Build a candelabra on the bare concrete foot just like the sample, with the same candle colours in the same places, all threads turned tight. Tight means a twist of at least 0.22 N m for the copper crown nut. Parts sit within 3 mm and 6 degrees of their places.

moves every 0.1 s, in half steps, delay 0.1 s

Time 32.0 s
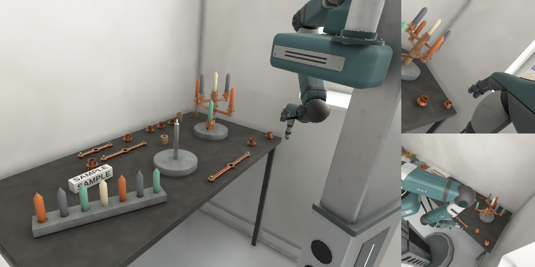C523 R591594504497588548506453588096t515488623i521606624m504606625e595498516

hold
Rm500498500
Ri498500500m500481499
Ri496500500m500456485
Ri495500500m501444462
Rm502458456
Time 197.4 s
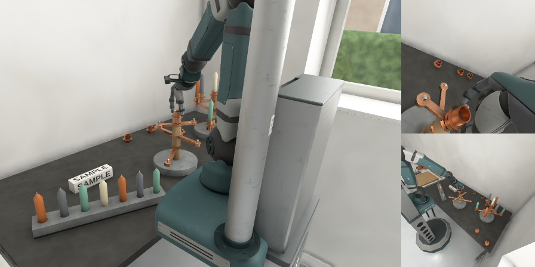C523 R483585496500600500464500593014t502527625i529566626m507545570e523486400

Rt505509499i496492498
Rt506507499i495493498
Rt506504500i496495499
Rt507503500i496496499
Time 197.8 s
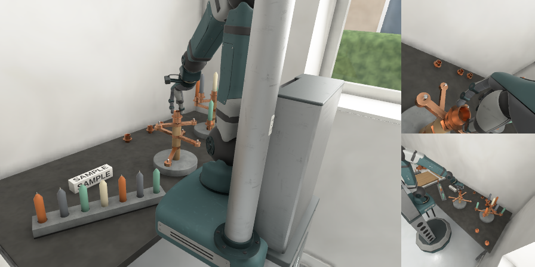C523 R483585496500600500464500593003t500534624i529559625m507545570e523486400

Rt508502500i495497499
Rt510502499i494498498
Rt511502499i492498498
Rt512503499i492497498
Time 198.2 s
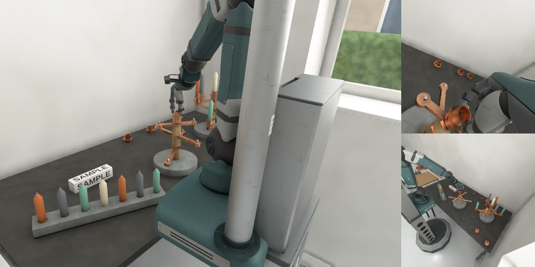C523 R483585496500600500464500593008t504531624i525562626m507545570e523486400

Rt512505499i493495499
Rt510506499i495494499
Rt508507498
Rt505499499i498502499
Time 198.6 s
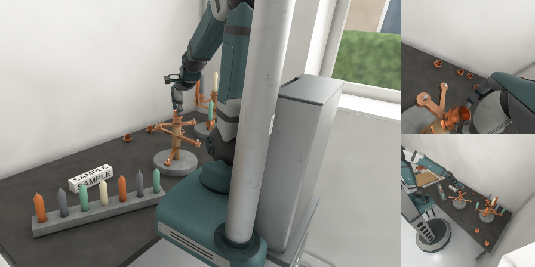C523 R483585496500600500464500593013t513527625i516565626m507545570e523486400

Rt504496499i499504499
Rt501497500i500504500
Rt493498500i506502500
Rt486503500i513498500
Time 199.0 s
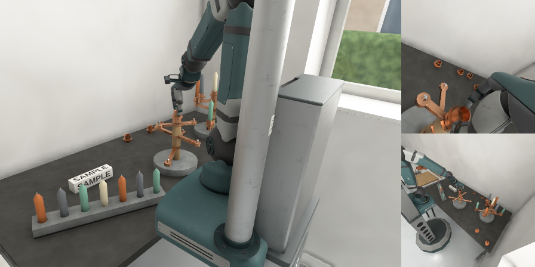C523 R483585496500600500464500593018t516523624i515569625m507545570e523486400

Rt483507500i516494500
Rt488509500i511492500
Rt496508500i504492500
Rt503509500i497492499
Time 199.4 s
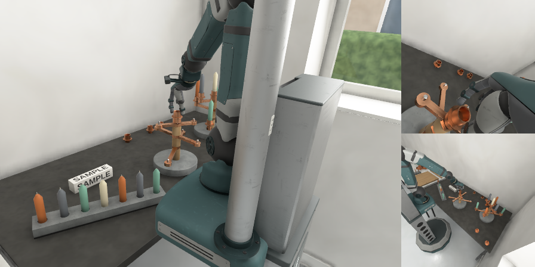C523 R483584496500600500464500593009t499530624i532563626m507545570e523486400

Rt506508499i495492498
Rt506505500i496495499
Rt506503500i496496499
Rt507502500i495497499
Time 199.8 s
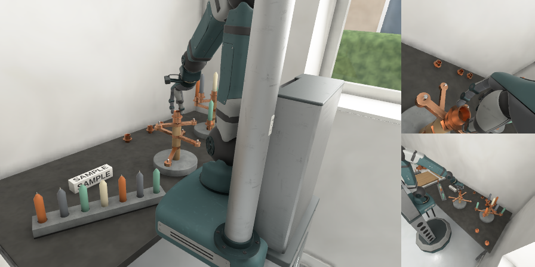C523 R483585496500600500464500593003t501534624i529559626m507545570e523486400

Rt509502499i494497498
Rt510502499i493497498
Rt512503499i493497498
Rt512504499i493496498
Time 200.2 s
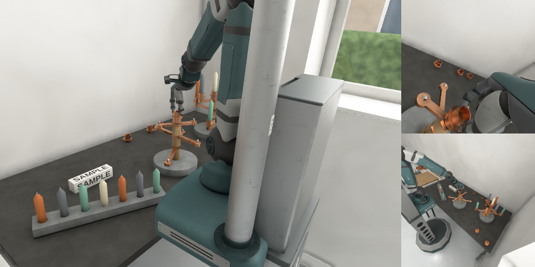C523 R483585496500600500464500593008t504530624i524562626m507545570e523486401

Rt511506498i494495498
Rt509507498
Rt505500500i497501500
Rt504497500i499504500
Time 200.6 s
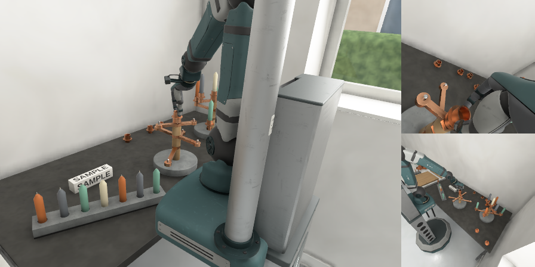C523 R483585496500600500464500593013t514527624i515565625m507545570e523486401

Rt502496500i499504500
Rt496497500i503503500
Rt488501500i510499500
Rt483505500i515495500
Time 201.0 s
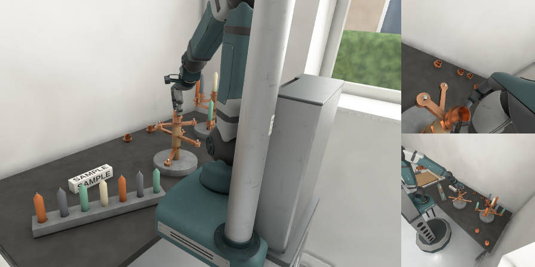C523 R483584496500600500464500593019t514523625i516569626m507545570e523486400

Rt485508500i515493500
Rt493508499i507492499
Rt501509499i500492499
Rt506509499i495492498
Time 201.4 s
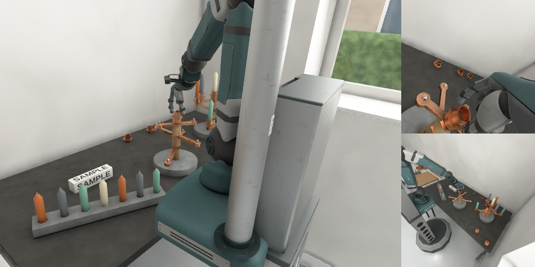C523 R483585496500600500464500593007t498531625i532561625m507545570e523486400

Rt507505500
Ri496496499
Rt507503500i496496499
Rt508502500i494497499
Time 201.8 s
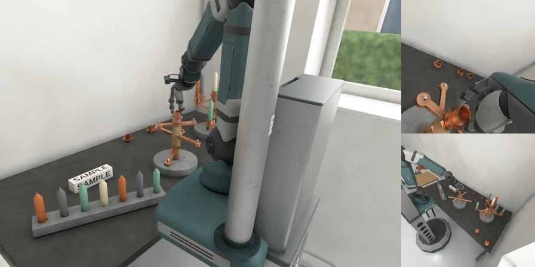C523 R483585496500600500464500593004t501533624i529560625m507545570e523486400

Rt510502499i494497498
Rt511503499i493497498
Rt512504498i493496498
Rt511505499i492495499
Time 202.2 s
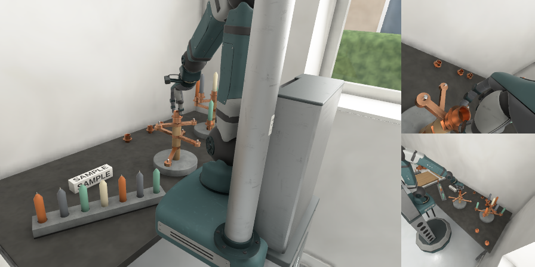C523 R483585496500600500464500593010t507529624i522564625m507545570e523486400

R500500500t510506499
Rt506500500i497500500
Rt504498500i499503500
Rt503496499i499505499
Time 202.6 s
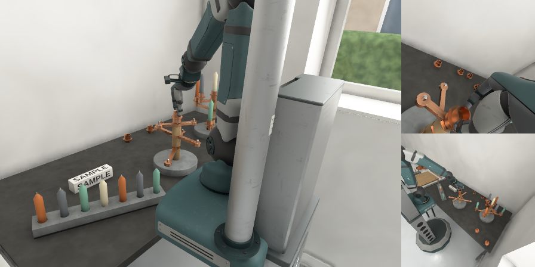C523 R483585496500600500464500593014t515526625i515566626m507545570e523486401

Rt499497499i501504499
Rt492499500i508501500
Rt485504500i514496500
Rt483508500i515493500
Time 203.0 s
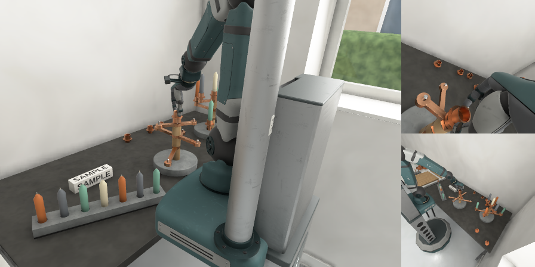C523 R483585496500600500464500593019t512523624i519569625m507545570e523486401

Rt489509500i510492500
Rt497508500i502492500
Rt505508500i497492499
Rt507508499i495492498
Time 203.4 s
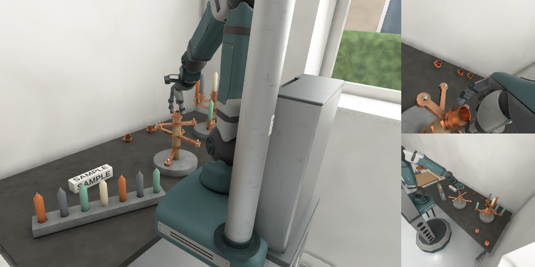C523 R483585496500600500464500593005t499533625i531560626m507545570e523486401

Rt507504500i496495499
Ri496496499
Rt508502500i495497499
Rt509502499i493497498
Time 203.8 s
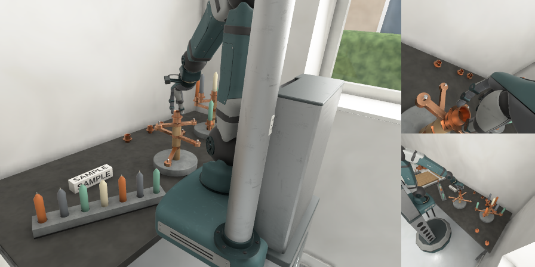C523 R483585496500600500464500593004t501533624i529560626m507545570e523486401

Rt511503499i493497498
Rt511504499i492497498
Rt511505498i493496498
Rt510506498i494495498
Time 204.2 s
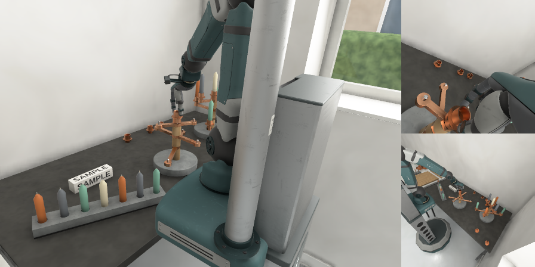C523 R483585496500600500464500593011t508528625i520564626m507545570e523486401

Rt509507498
Rt505499500i498501500
Rt504496500i499504500
R500500500t502496500i500504500
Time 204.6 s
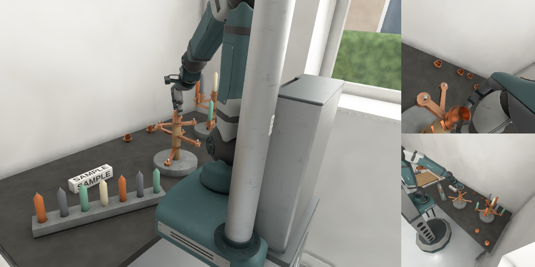C523 R483585496500600500464500593014t515526625i515566626m507545570e523486401

Rt495498500i505503500
Rt487502500i512499500
Rt483506500i516494500
Rt486509500i512492500
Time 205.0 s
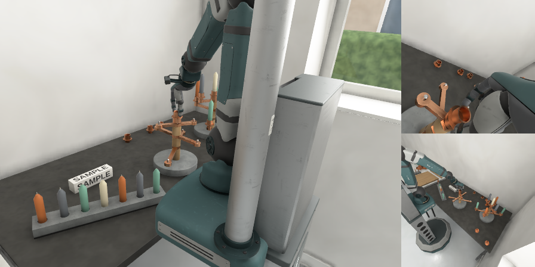C523 R483585496500600500464500593018t511523625i520569626m507545570e523486401

Rt494508499i505492499
Rt502509499i498492499
Rt506508499i495492498
Rt507505500
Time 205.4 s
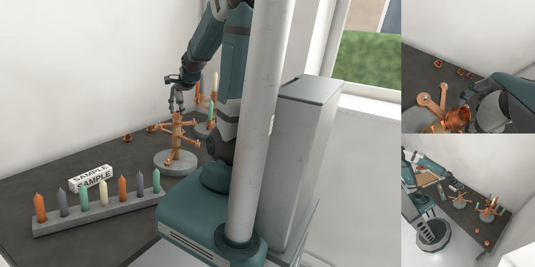C523 R483585496500600500464500593004t500533624i530559625m507545570e523486401

Rt507504500i496496499
Rt508503500i496496499
Rt509502500i494497499
Rt510502499i493497498
Rt511503499i492497498
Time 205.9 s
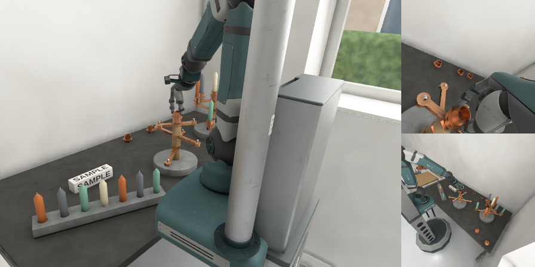C523 R483585496500600500464500593006t502532624i527561626m507545570e523486401

Rt512504499i493496498
Rt511506498i493495498
Rt510507498
Rt506500500i497500500
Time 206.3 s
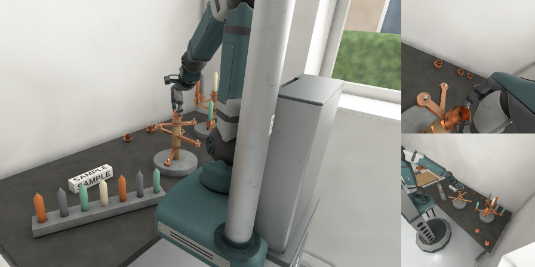C523 R483585496500600500464500593012t511527625i518565626m507545570e523486401

Rt504497500i499503500
Rt503496500i500504500
Rt498497500i503503500
Rt490500500i509501500
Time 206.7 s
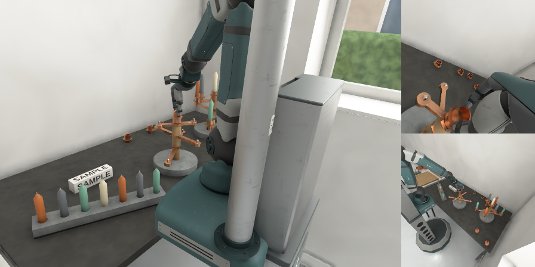C523 R483585496500600500464500593016t516525625i515567626m507545570e523486401

Rt484505500i515496500
Rt484508500i515493500
Rt491508500i508492500
Rt499508499i500492499
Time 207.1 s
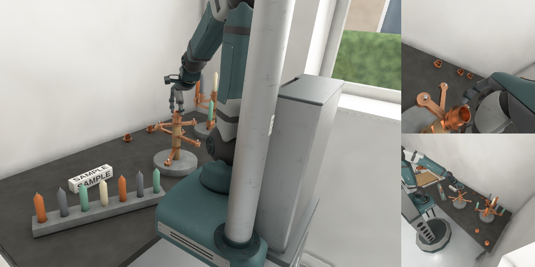C523 R483585496500600500464500593013t502527625i529566626m507545570e523486401

Rt505509499i495491498
Rt506508499i495492498
Rt506504500i496495499
Rt507503500i496496499
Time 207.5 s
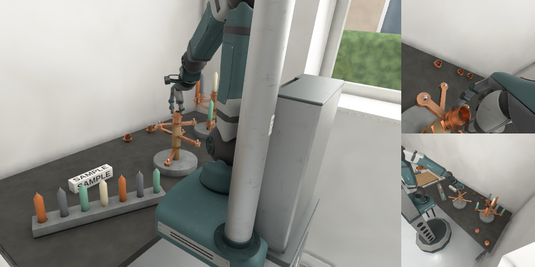C523 R483585496500600500464500593004t500533624i529559625m507545570e523486401

Rt508503499i494497498
Rt510502499i494497498
Rt511503499i493497498
Rt512504499i493496498
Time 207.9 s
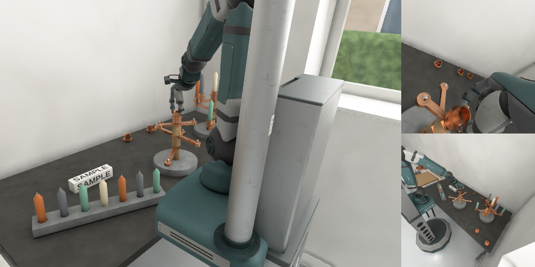C523 R483585496500600500464500593009t504530624i525563626m507545570e523486401

Rt512505499i493495498
Rt510506499i494494499
Rt508507499i497494499
Rt504499500i498502500
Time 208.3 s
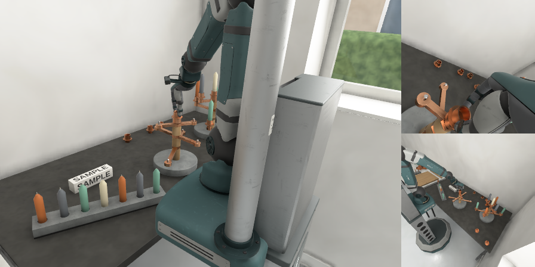C523 R483585496500600500464500593013t513527625i516565626m507545570e523486401

Rt503496500i499504500
Rt501496499i501504499
Rt494498499i507502499
Rt486503500i513498500
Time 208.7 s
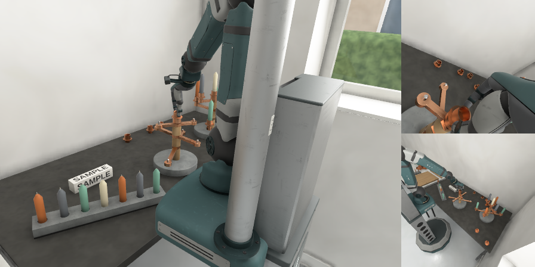C523 R483585496500600500464500593018t516524624i515569625m507545570e523486401

Rt483507500i515494500
Rt488509500i511492500
Rt496508499i504492499
Rt503508500i498492499
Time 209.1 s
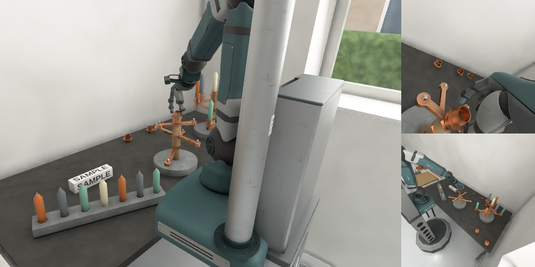C523 R483585496500600500464500593009t499530624i532563625m507545570e523486401

Rt506508500i495492499
Rt506505500i495495499
Rt506504500
Rt507503499i495497498
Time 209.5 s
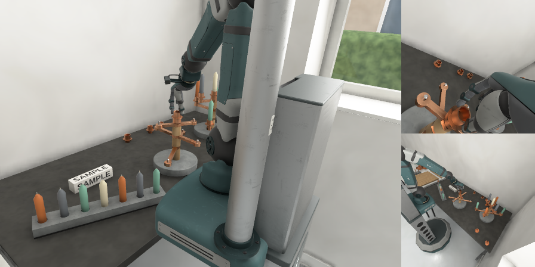C523 R483585496500600500464500593004t501533625i529559626m507545570e523486401

Rt509503499i494497498
Rt511502499i493498498
Rt512503499i493497499
Rt512505499i493496499
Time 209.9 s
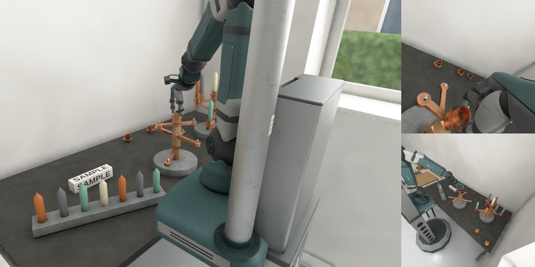C523 R483585496500600500464500593010t505529624i523563625m507545570e523486401

Rt511506499i494494499
Rt509507498
Rt505500500i497500500
Rt504497499i499504499
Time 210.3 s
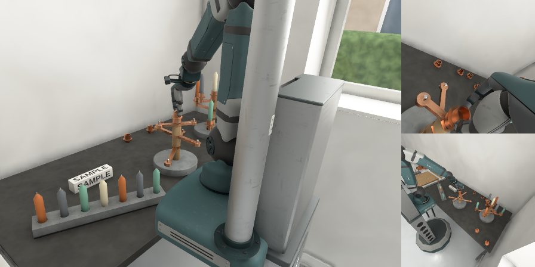C523 R483585496500600500464500593013t514527625i516565626m507545570e523486401

Rt502496499
Rt497497499i504503499
Rt488501500i510500500
Rt483506500i515495500
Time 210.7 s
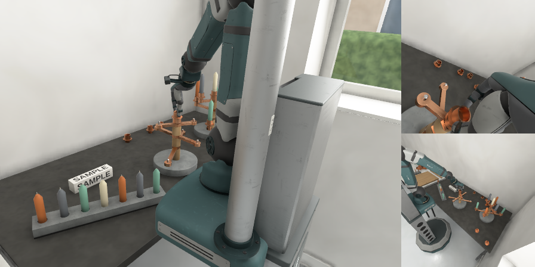C523 R483585496500600500464500593019t515523624i517569625m507545570e523486401

Rt485508500i514493500
Rt493508500i507492500
Rt501508500i500492499
Rt505509500i495491499
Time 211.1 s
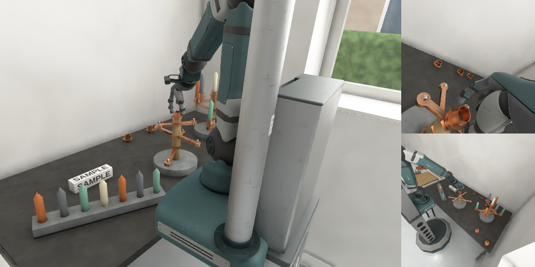C523 R483585496500600500464500593007t499531624i532562625m507545570e523486401

Rt507506500i495494499
Rt506504500
Rt507503500i496496499
Rt508503499i495497498
Rt510502499i493498498
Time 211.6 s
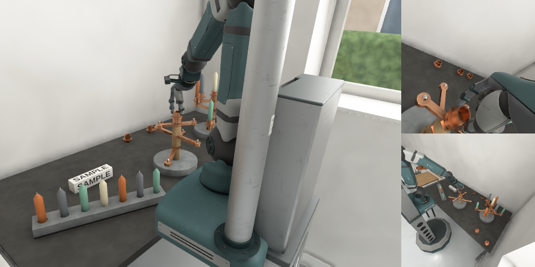C523 R483585496500600500464500593004t501533624i529559626m507545570e523486401

Rt511503499i492498498
Rt512504499i492496499
Rt512505499i493495499
Rt510507498
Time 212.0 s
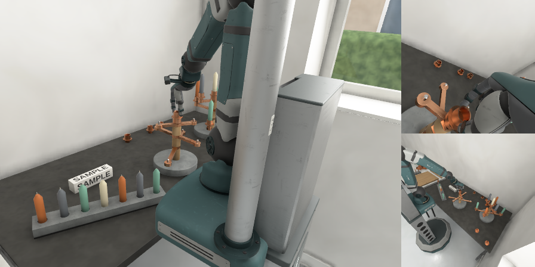C523 R483585496500600500464500593012t508528625i520564626m507545570e523486401

Rt506501499i497500499
Rt504498499i499502499
Rt503496500i499504500
Rt499497500i501503500
